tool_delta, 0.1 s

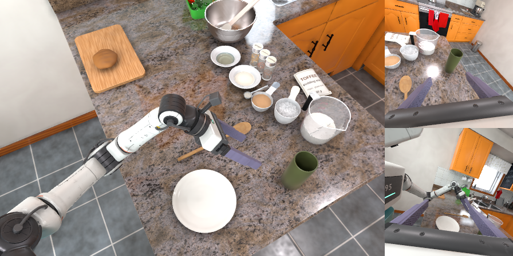R 19 541 -41, -28 7 96, 95 -16 28, 128. L 136 667 339, 77 63 -10, 19 -37 -91, 108. Camera 834, -3 85 53, 100 3 0

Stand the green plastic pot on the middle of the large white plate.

R500500500500500500500 L530521539504500522500
